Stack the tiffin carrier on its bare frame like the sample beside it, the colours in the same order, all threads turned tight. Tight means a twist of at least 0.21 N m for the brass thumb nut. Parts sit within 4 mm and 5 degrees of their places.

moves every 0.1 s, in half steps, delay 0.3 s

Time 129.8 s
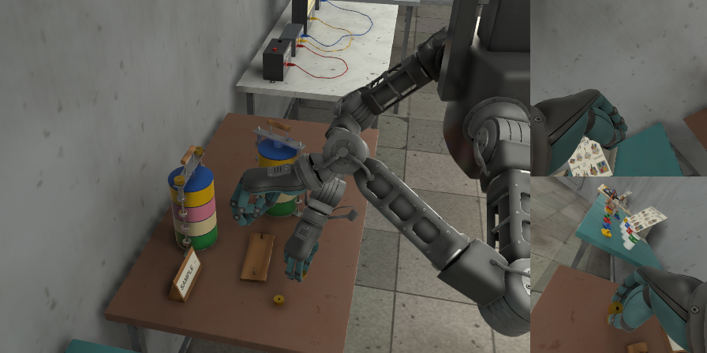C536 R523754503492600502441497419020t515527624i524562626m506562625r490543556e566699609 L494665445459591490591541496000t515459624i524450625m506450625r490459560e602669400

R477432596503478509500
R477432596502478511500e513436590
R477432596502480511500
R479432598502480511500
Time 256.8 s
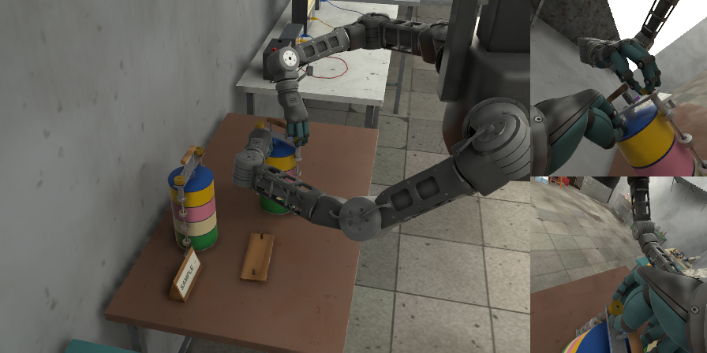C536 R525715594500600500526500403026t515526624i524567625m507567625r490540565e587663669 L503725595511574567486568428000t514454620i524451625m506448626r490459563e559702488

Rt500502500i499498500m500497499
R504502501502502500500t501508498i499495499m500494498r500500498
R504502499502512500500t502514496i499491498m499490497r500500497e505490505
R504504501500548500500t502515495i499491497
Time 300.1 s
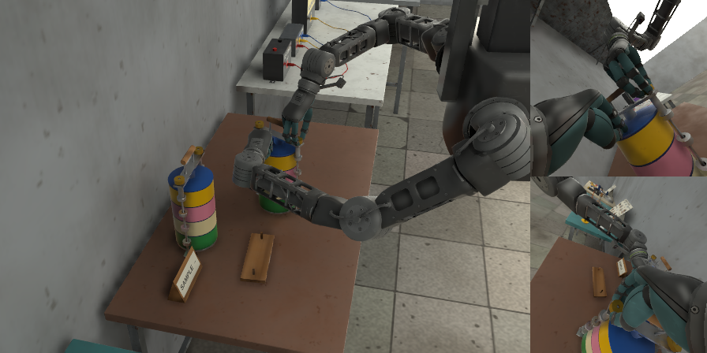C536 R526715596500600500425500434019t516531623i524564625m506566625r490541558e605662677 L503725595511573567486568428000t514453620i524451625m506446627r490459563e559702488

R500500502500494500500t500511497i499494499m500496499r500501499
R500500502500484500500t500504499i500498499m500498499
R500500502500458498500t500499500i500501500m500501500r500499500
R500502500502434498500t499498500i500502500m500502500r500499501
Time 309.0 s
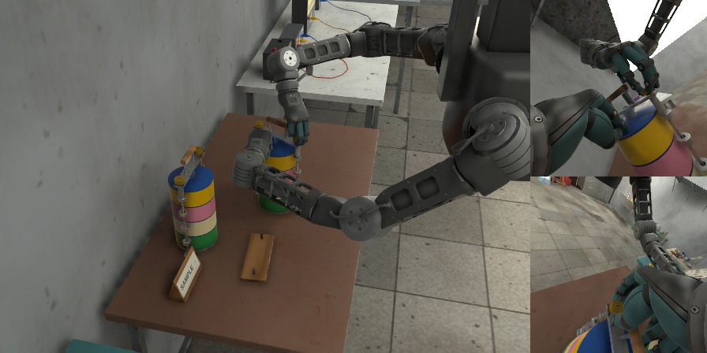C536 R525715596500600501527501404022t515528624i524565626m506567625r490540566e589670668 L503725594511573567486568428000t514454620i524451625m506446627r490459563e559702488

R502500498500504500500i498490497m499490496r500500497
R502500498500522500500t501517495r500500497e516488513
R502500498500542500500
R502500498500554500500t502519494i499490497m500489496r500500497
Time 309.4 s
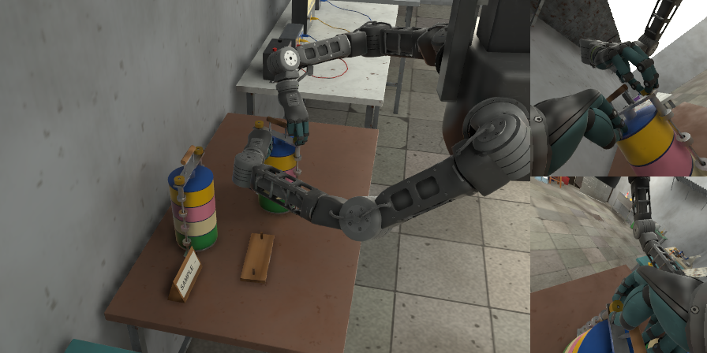C536 R525715596500600501525501403019t516531624i524564625m506566625r490540563e589670668 L503725595511573567486568428000t514454620i524451625m506446627r490459563e559702488

R500500498500556500500t503522492i499489496m500487495
R500500500500556502500t504524491i498488497m499486495r500501497
R500500500500556502500
R500500500500558502500t505524491r500501498
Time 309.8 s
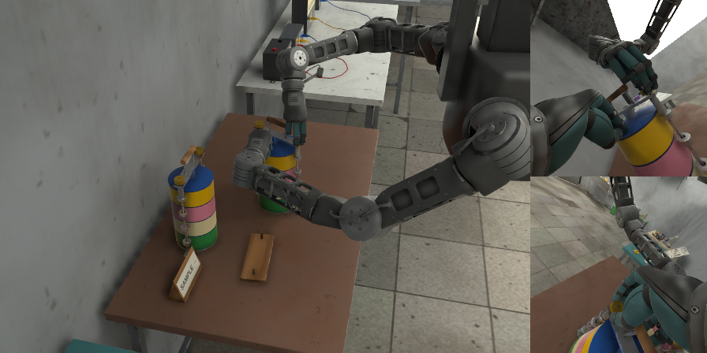C536 R526715596501600501491501400018t514531624i524563625m507566625r490540559e596667673 L503725594511573567486568428000t514454620i524451625m506446627r490459563e559702488

R498502500500556500500i498489496r500501499
R498502500500546500500
R498500502500534502500m500486494r500501499
R500500502500530502500
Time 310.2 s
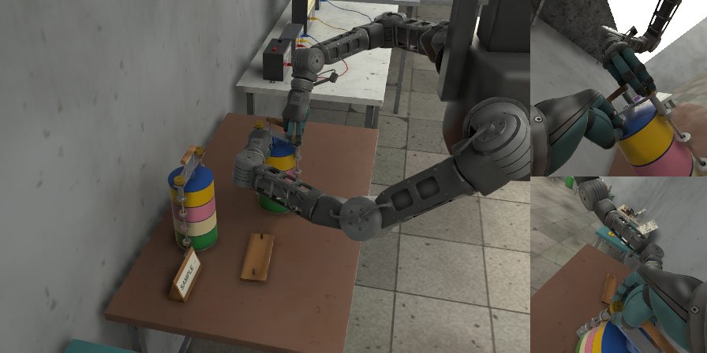C536 R526715596500600501453501412018t514531624i524563625m506566625r490542557e602665676 L503725594511573567486568428000t513454620i524451625m506446627r490459563e559702488

R500500502500528500500
R498500502500526500500
R498500502500526500500
R500500502500518500500t507525490
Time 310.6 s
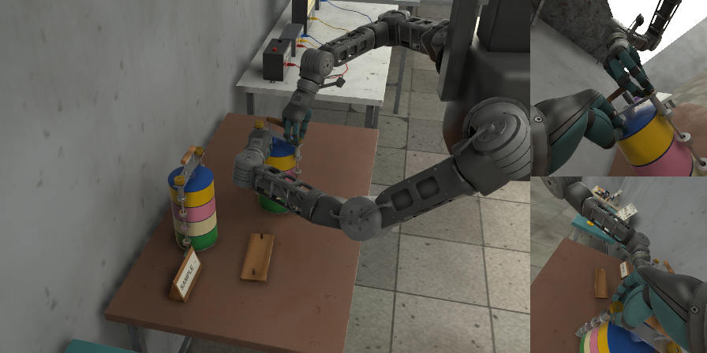C536 R526715595500600501434501424018t513531624i524562625m507566625r490543556e605664677 L503725594511573567486568428000t513454620i524451625m506446627r490459563e559702488

hold
hold
R502500498500500500500
hold
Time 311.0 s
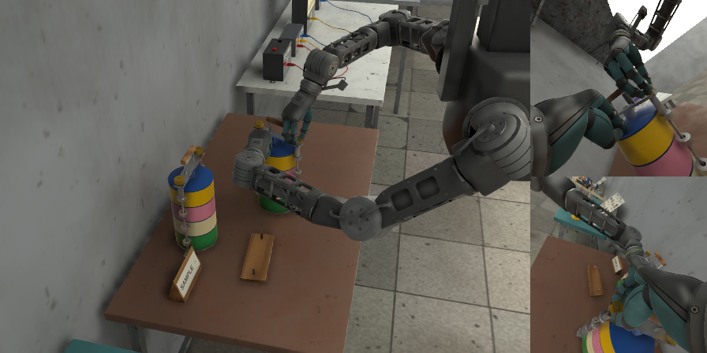C536 R526715595500600501426501432018t513531624i524562625m507566625r490543556e605664677 L503725594511573567486568428000t513454620i524451625m506446627r490459563e559702488

hold
Rt508525491
R502502498500500500500
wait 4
R502500502500496500500t504513496i499495498m499493497
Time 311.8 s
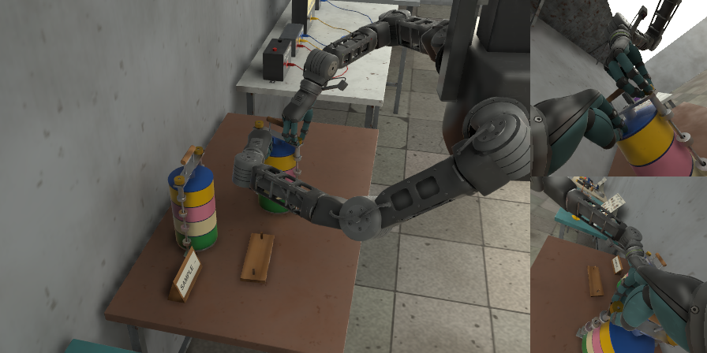C536 R526715595500600501427500432018t514531624i524562625m507566625r490543556e605664677 L503725594511573567486568428000t513454620i524451625m506446627r490459563e559702488

R499500504500486500500t499500500i500499500m500499500
R499502504502460500500t500498500i500502500m500502500
R499502504502434500500t499496500i500504500m500504500
R500502502500416498500
R502500500500408498500m500502500
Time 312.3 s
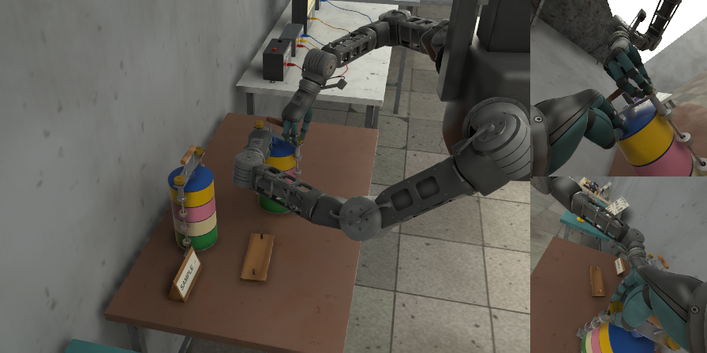C536 R525715596500600501437501422021t514529624i525564625m506567625r490543556e604664677 L503725594511573567486568428000t513454620i524451625m506446627r490459563e559702488

R504500499498404500500t500499500m500499500
R504502499498404500500
R502502498500432500500
R503500496500470500500
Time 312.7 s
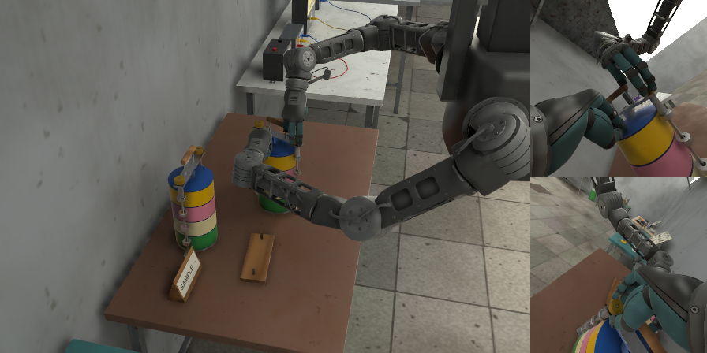C536 R525715596500600501496501400027t514526624i525568625m506570625r490543556e595668672 L503725595511573567486568428000t514454620i524451625m506446627r490459563e559702488

R506502499t501499500r500499503
Ri499500500r500498504
Rr500499505
Ri499501500r500499506
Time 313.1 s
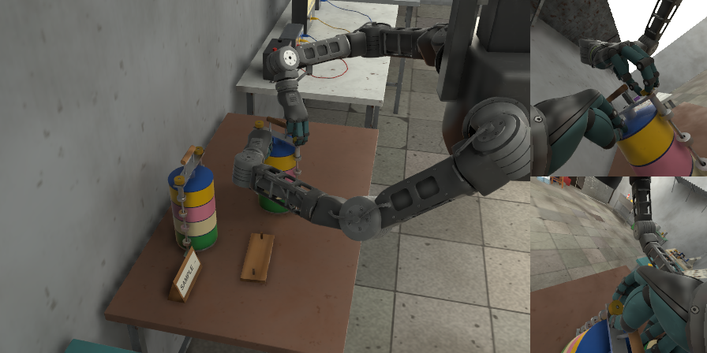C536 R525715596500600500527500404027t514526624i525567625m506569625r490542556e589671668 L503725595511573567486568428000t513454620i524451625m506446627r490459563e559702488

Rt501504500i500496500m500495500r500499506
R502502498
R502502498500502498500t500504500m500498500
Rt501500500i499500500m500498499r500500501
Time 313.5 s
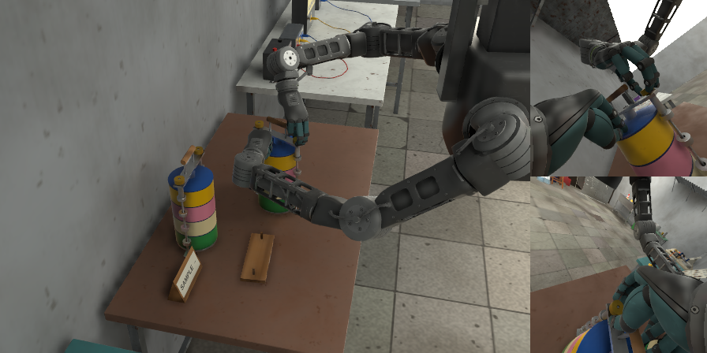C536 R525715596500600500527501404026t515526624i524567625m506568625r490540564e589671668 L503725594511573567486568428000t514454620i524451625m506446627r490459563e559702488

Rt501511497i499495498m500493497r500500499
R502502498500502500500t502521493i498489497m499488495r500500497
Rt502527490i498486496m499486494
R502502500500502500500r500500497
R502502500500510500500m500486495r500500497
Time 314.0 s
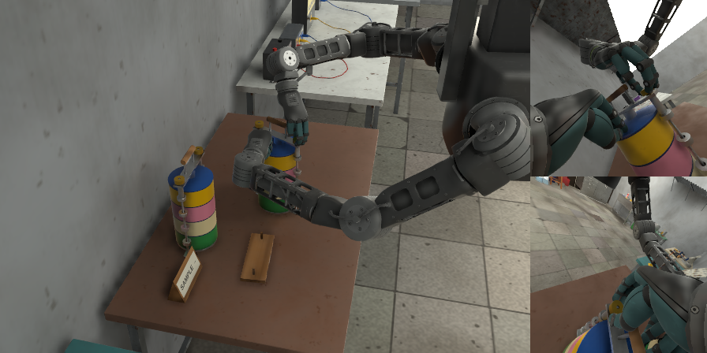C536 R525715596500600501526500403021t515529624i524565625m506566625r490540565e588671668 L503725594511573567486568428000t513454620i524451625m506446627r490459563e559702488

R502502498500530500500
R502502498500548500500r500500497e534484524
R502502498500556502500
R500502500500558502500t505525491m499485494r500501497
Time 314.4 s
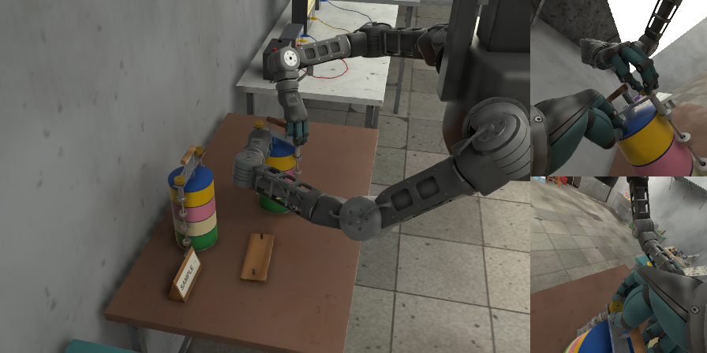C536 R525715596501600501520501402019t515531624i524564625m506565625r490540561e591670669 L503725594511573567486568428000t513454620i524451625m506446627r490459563e559702488

R498502500500560500500
R498500500500554500500
R498500502500536502500t509525490m498484493r500501499
R498502502500520502500
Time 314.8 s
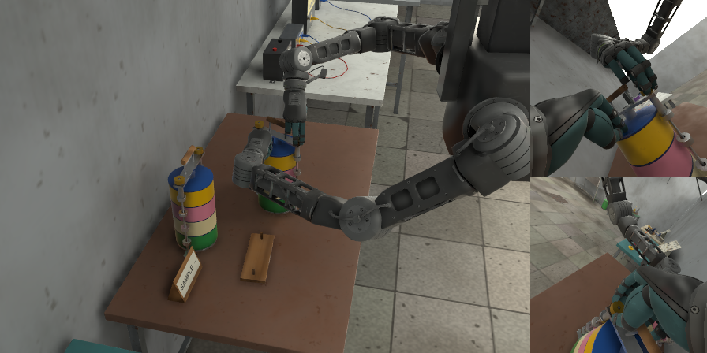C536 R526715596500600501486501401018t511531623i524562625m507566626r490540558e597668673 L503725594511573567486568428000t513454620i524451625m506446627r490459563e559702488

R498502502502512500500
R498500502502510500500t510525490r500502499
R498500502500510500500
R498502502500510500500
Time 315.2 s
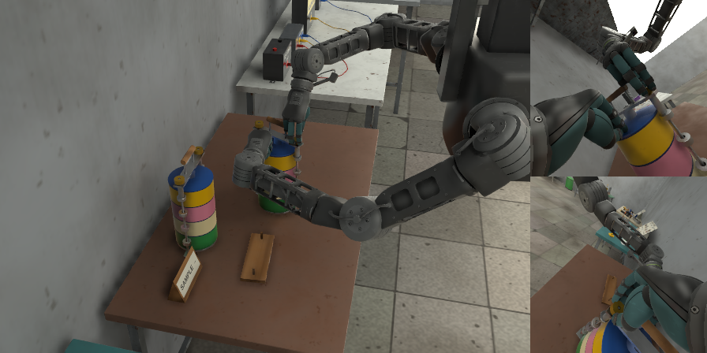C536 R526715595500600500460500408018t511531623i524562625m506566625r490542556e602666675 L503725594511573567487568428000t513454620i524451625m506446627r490459563e559702488

R498500502500510502500
R498500502502512502500
R497500504502512500500
R497500504500510500500
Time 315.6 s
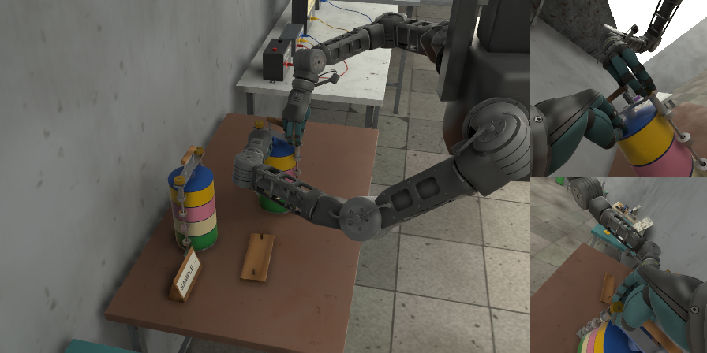C536 R526715595501600500455501411018t513531623i524561625m506566625r490544556e602665676 L503725594511573567486568428000t513454620i524451625m506446627r490459563e559702488

R497500504500510500500
R497500504500512500500
R497500504502512500500t509525490
R497502504502512502500
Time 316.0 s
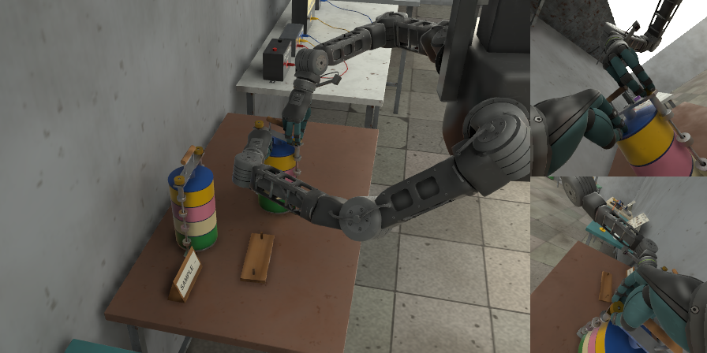C536 R526715595501600500449501414018t513531623i524562625m506566625r490544556e603665676 L503725594511573567487568428000t513453620i524451625m506446627r490459563e559702488

R497500504500510502500
R497500504500510500500
R497500504502512500500
R497500504502510500500
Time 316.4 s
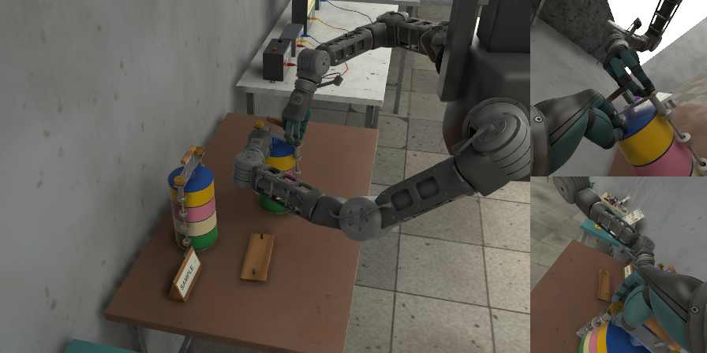C536 R525715595500600501444501417018t514531623i524562625m506566625r490544556e604665676 L503725594511573567487568428000t513453620i524451625m506446627r490459563e559702488

hold
R497500504500504500500
R502500500500500500500
hold
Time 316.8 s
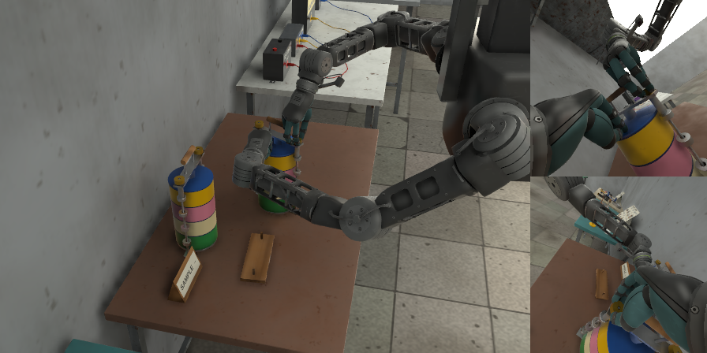C536 R526715595501600501440501420018t514531623i524561625m506566625r490544556e604665676 L503725594511573567487568428000t513453620i524451625m506446627r490459563e559702488

hold
hold
hold
R500500500500512500500
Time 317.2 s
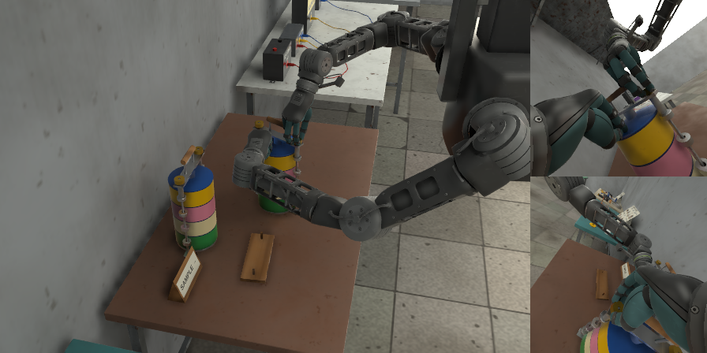C536 R526715595501600501440501420017t514531623i524561625m506566625r490544556e604665676 L503725595511573567486568428000t513454620i524451625m506446627r490459563e559702488

R498500500500524502500
R498500500500530502500
R498500502500530500500
R500500502500530500500
R500500502500528500500
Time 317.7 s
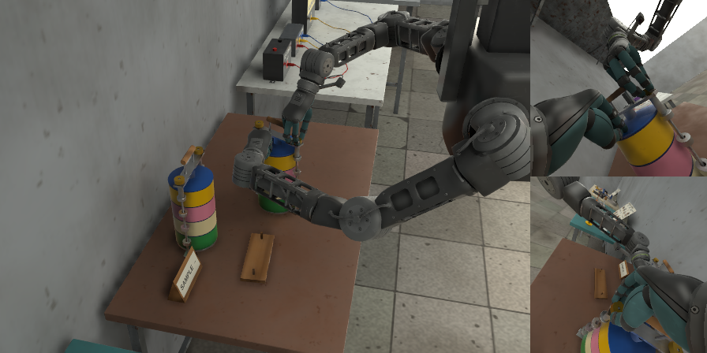C536 R526715595500600500433500426017t514531623i524561625m506566625r490544556e605665677 L503725594511573567487568428000t513454620i524451625m506446627r490459563e559702488

R498500502500518500500
hold
hold
R502502498500500500500t510526490i498492497m499483493
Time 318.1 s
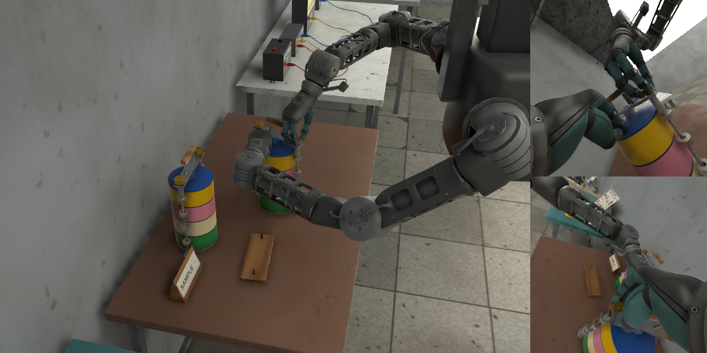C536 R526715595500600500421500439017t513531623i524560624m506566625r490544556e605665677 L503725595511573567486568428000t513454620i524451625m506446627r490459563e559702488

hold
hold
hold
R504502499500500500500
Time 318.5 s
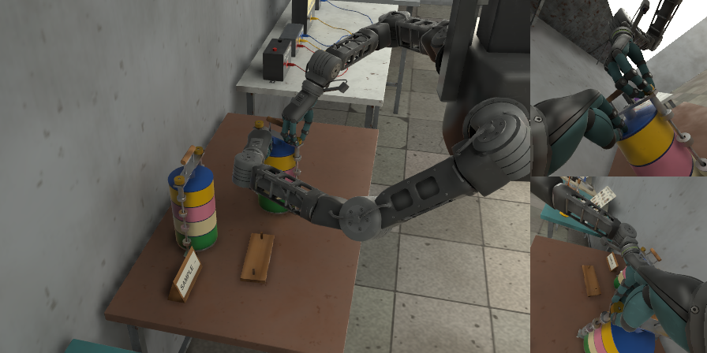C536 R526715594500600500421500439017t513531623i523560624m506566625r490544556e605665677 L503725595511573567486568428000t513454620i524451625m506446627r490459563e559702488

hold
hold
R502502498
Rt509524491m500484493
Rt505512497i499496499m500492497
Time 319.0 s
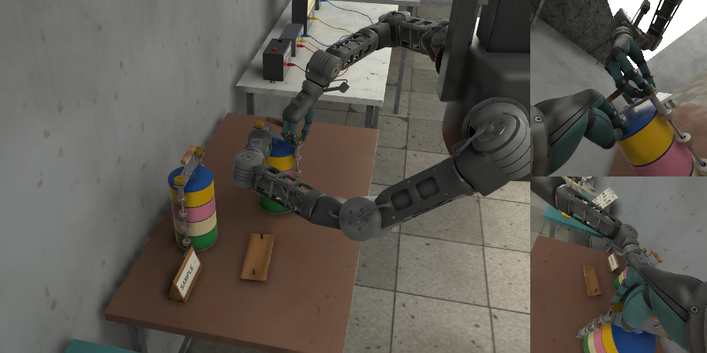C536 R526715594500600500421500438017t514531623i523560624m505566625r490544556e605665677 L503725595511573567486568428000t513454620i524451625m506446627r490459563e559702488

Rt500499500i500501500m500500501
Rt500498500i500503500m500502500
Rt500497500i500504500m500504500
hold
Rm500501500
Rt501499500i500502500m500499500r500499502
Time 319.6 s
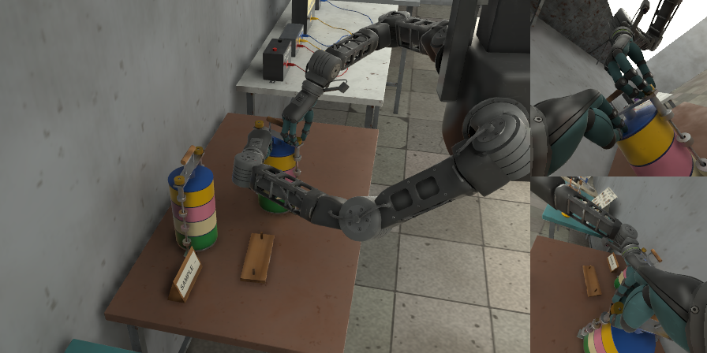C536 R525715594500600500421500439023t513528624i523563624m505568626r490544556e605665677 L503725595511573567486568428000t513454620i524451625m506446627r490459563e559702488

Rt501499500i500503500r500499505
Ri501503501m501499500r500499505
Rr500499505
Rr500499505
Rt501499501r500498504
